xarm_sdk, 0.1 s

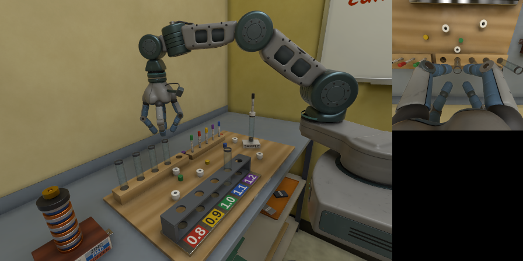R 632 147 188, 0 0 -100, 72 69 0, 42, tips 0 -31 158, 31 0 158, 0 30 158, -30 0 157. Base. Camera 131 575 424, 59 -72 -36, -78 -62 -6
arm.set_servo_cartesian([631.7, 147.0, 188.0, 179.9, -0.3, 133.6])
arm.set_gripper_position(223)
arm.move_thumb(0.0, -30.6, 157.6)
arm.move_index(30.6, 0.0, 157.6)
arm.move_middle(0.0, 30.4, 157.8)
arm.move_ring(-30.5, 0.0, 157.4)
base.move(0.0, 0.0, 0.0)

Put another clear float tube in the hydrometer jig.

arm.set_servo_cartesian([631.8, 147.1, 166.9, 179.9, -0.3, 133.6])
arm.set_gripper_position(221)
arm.move_thumb(0.0, -31.0, 157.4)
arm.move_index(30.6, 0.0, 157.1)
arm.move_middle(0.0, 30.6, 157.3)
arm.move_ring(-31.0, 0.0, 157.4)
base.move(-0.1, 0.0, 0.0)
